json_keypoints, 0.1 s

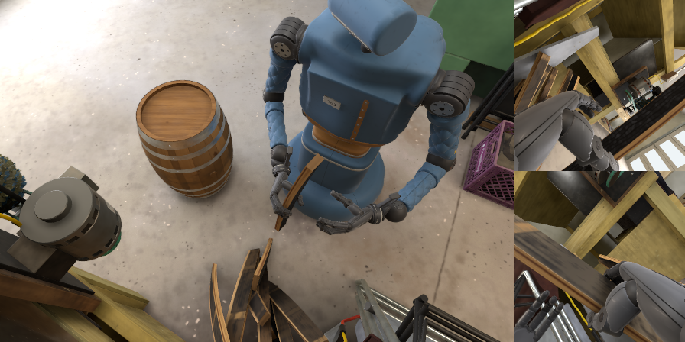R 535 -7 646, 36 93 -8, 93 -36 3, 36, tips 18 20 122, 26 76 124, 6 70 123, -15 75 120. L 513 97 717, 4 -99 10, -100 -4 1, 88, tips 17 6 124, 28 -99 125, 6 -99 125, -17 -99 121. Camera 937 116 1618, -41 -27 -87, -51 86 -3
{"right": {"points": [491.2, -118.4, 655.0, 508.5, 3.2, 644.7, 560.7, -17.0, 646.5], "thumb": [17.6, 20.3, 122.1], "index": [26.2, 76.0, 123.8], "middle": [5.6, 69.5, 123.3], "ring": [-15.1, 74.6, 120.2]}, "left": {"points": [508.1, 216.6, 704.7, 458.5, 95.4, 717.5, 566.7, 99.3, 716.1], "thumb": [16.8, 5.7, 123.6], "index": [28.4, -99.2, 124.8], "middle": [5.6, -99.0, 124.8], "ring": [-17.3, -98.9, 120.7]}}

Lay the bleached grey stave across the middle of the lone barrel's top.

{"right": {"points": [491.3, -119.0, 674.3, 515.4, -0.1, 663.6, 554.0, -15.0, 664.8], "thumb": [20.5, 47.4, 115.1], "index": [24.3, 57.2, 120.3], "middle": [5.6, 64.1, 121.8], "ring": [-15.2, 68.8, 119.0]}, "left": {"points": [508.7, 216.8, 722.4, 459.1, 95.5, 735.2, 567.6, 99.6, 733.7], "thumb": [16.9, 5.3, 123.9], "index": [28.0, -99.3, 124.7], "middle": [5.6, -99.2, 124.8], "ring": [-17.3, -98.3, 120.8]}}
